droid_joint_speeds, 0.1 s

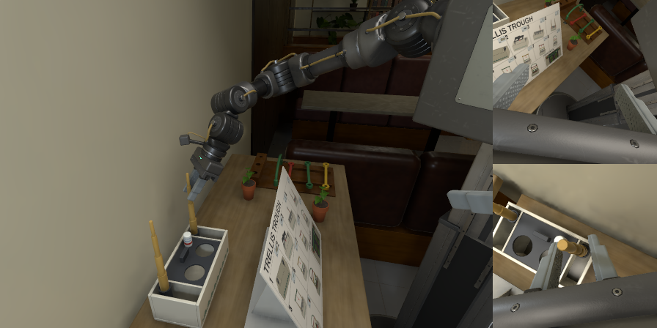R joints 24 64 -35 97 -48 -34 -83, 546 -512 239, 55 -7 -83, -12 -99 0, 34. L joints 71 38 -54 126 -65 27 -91, 359 52 516, -36 -76 -54, -93 26 25, 110. Torso joints 919. Camera 768 121 695, -48 -73 -49, -84 54 0

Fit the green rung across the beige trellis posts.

[-0.24, 0.27, 0.07, 0.37, -0.02, -0.09, 0.48, 0.69, 0.00, -0.01, -0.01, -0.03, -0.01, 0.00, -0.02, 0.00, 0.000]
